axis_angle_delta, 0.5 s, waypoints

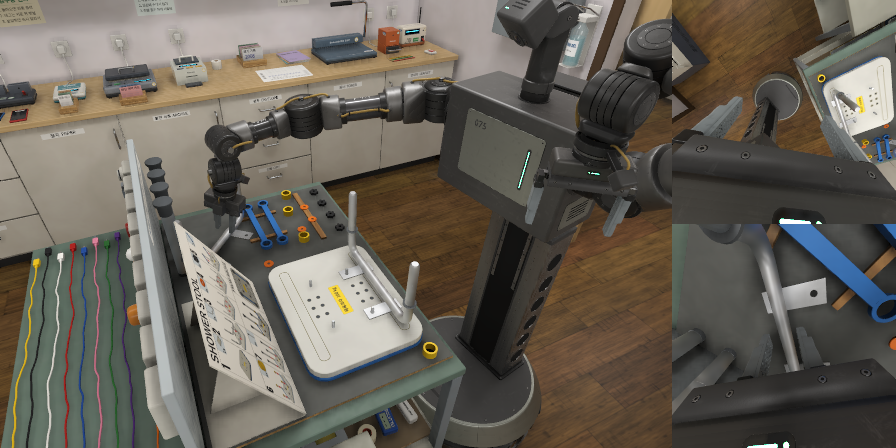R 658 -507 68, 11 -13 -98, -63 76 -17, 35. L 301 280 437, 0 0 -100, 64 -76 0, 110. Base. Camera 937 553 876, -43 -67 -61, -84 54 -1

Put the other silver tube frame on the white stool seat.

right position: 0.7 -0.4 -4.0
left position: 0.0 0.0 0.0
base: 0.0 0.0 0.0
